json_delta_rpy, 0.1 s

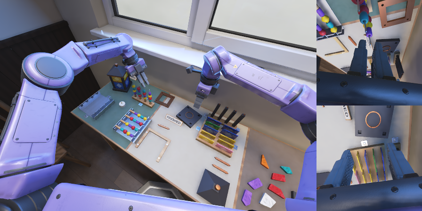R 520 -140 182, 0 0 -100, 91 -42 0, 60. L 615 143 174, -19 -43 -88, 68 -70 19, 14. Base. Head 7 52. Camera 125 9 625, 61 8 -79, 12 -99 0

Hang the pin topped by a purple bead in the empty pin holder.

{"left": {"position": {"x": -1.2, "y": -2.6, "z": -1.9}, "rotation": {"roll": -0.9, "pitch": 2.6, "yaw": 2.7}}}
